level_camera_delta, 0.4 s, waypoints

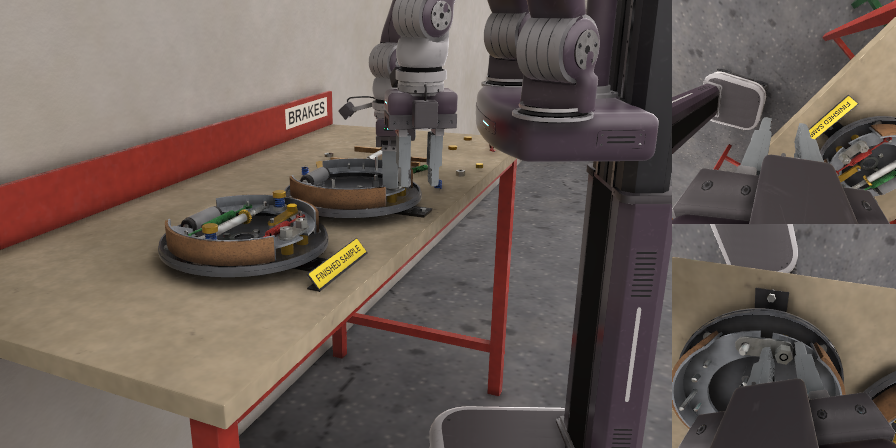R 100 348 1281, 1 100 0, -16 0 -99, 28. L 113 255 953, -1 100 0, -100 -1 -6, 32. Base. Camera 1269, -1 32 95, 100 2 0

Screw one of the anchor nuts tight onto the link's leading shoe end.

R500500500500496500486 L500500500 B500500500
